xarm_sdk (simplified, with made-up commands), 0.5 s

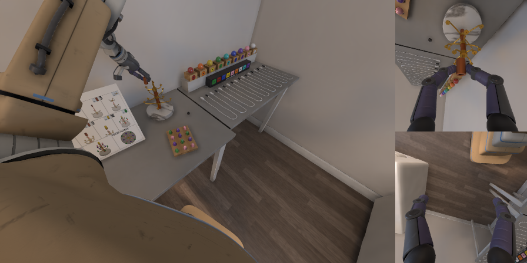R 340 -376 302, 0 0 -100, 0 100 0, 126, tips 0 -74 146, 0 74 147. L 468 584 256, 51 6 -86, -12 99 0, 14, tips 0 15 146, 0 -15 146. Base. Head 32 50. Camera 88 41 585, 54 34 -77, 53 -85 0
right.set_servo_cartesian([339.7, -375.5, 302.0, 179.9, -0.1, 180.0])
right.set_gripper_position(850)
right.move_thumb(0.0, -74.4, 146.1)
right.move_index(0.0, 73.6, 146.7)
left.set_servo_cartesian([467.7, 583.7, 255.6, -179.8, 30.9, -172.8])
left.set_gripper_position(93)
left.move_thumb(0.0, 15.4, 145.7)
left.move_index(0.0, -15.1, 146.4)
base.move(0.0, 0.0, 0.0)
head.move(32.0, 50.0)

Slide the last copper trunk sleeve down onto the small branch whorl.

right.set_servo_cartesian([339.8, -374.8, 302.2, 179.9, 0.0, 180.0])
left.set_servo_cartesian([514.5, 596.6, 257.0, -179.8, 39.7, -179.1])
left.set_gripper_position(2)
left.move_thumb(0.0, 7.8, 142.8)
left.move_index(0.0, -4.3, 142.1)
base.move(0.2, -0.1, 0.0)
head.move(31.9, 50.0)
